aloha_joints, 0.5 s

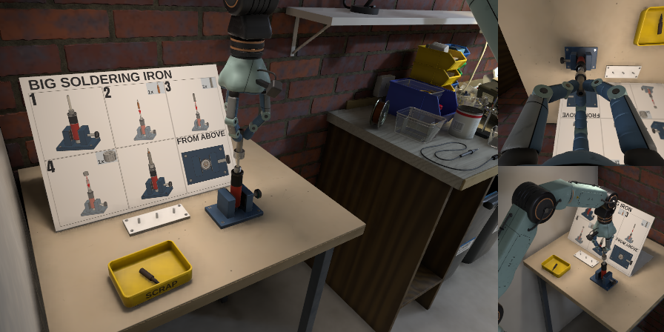R joints -6 30 81 -1 61 -61, 550 60 199, -1 0 -100, 37 93 -1, 8, tips 0 -12 146, 10 6 146, -11 6 146. Torso joints 271. Base. Camera -31 351 491, 76 -42 -49, -43 -90 9
[-0.111, 0.530, 1.410, -0.022, 1.070, -1.067, 0.06, 0.000, -0.012, 0.146, 0.010, 0.006, 0.146, -0.011, 0.006, 0.146, 0.271, 0.000, 0.000, 0.000]

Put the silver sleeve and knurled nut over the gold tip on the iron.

[-0.109, 0.570, 1.440, -0.023, 0.998, -1.067, 0.00, 0.000, -0.006, 0.143, 0.004, 0.002, 0.143, -0.006, 0.003, 0.143, 0.271, 0.000, 0.000, 0.000]
